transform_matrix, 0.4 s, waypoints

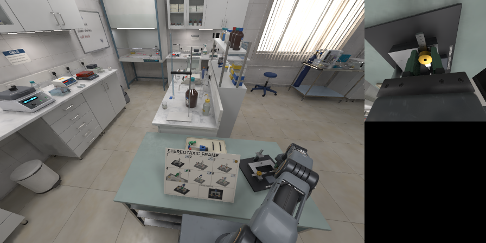R 532 -410 74, 0 -1 -100, -96 -29 1, 27. Base. Camera 25 177 830, 77 10 -63, 13 -99 0
matrix: 0.293 -0.956 -0.005 0.532 -0.956 -0.293 -0.007 -0.410 0.005 0.006 -1.000 0.074; gripper: 0.027
base: 0.000 0.000 0.000

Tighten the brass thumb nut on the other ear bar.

matrix: -0.008 -1.000 0.003 0.532 -1.000 0.008 -0.005 -0.410 0.005 -0.003 -1.000 0.074; gripper: 0.000
base: 0.000 0.000 0.001
